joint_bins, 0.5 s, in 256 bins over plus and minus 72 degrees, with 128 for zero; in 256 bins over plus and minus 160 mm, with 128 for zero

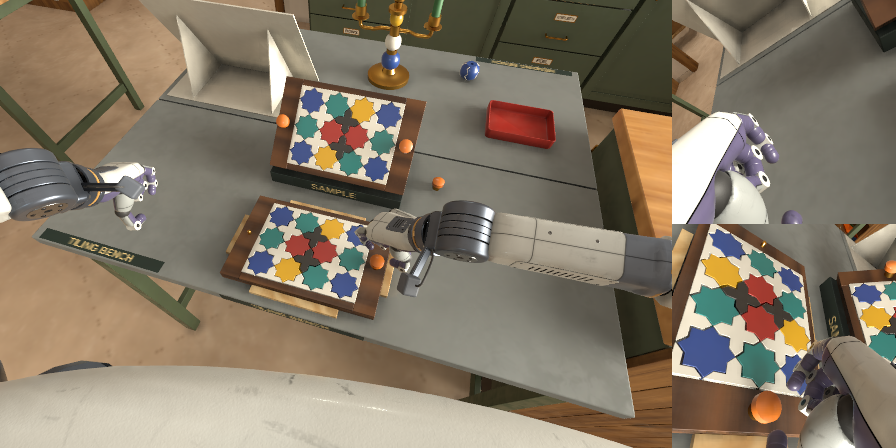R joints 61 42 -92 119 40 -49 29, 425 -34 52, 4 -1 -100, 52 85 1, 24, tips 16 20 107, 16 73 108, 6 44 73, -10 41 64, -22 40 58. L joints 52 94 -78 125 41 -43 62, 427 415 119, 0 -1 -100, -99 -13 0, 29, tips 16 -17 107, 16 -78 108, 6 -43 74, -10 -41 66, -21 -39 60. Torso joints 752. Head 8 57. Camera 119 11 630, 53 8 -84, 15 -99 0

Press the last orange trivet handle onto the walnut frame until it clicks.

133 136 135 113 142 131 126 62 128 128 128 128 128 128 128 128 128 128 127 129 128 127 129 128 128 128 128 128 128 128 77 128 128 128 128 128 128 128 128 128 128 128 128 128 128 128 128 128 128
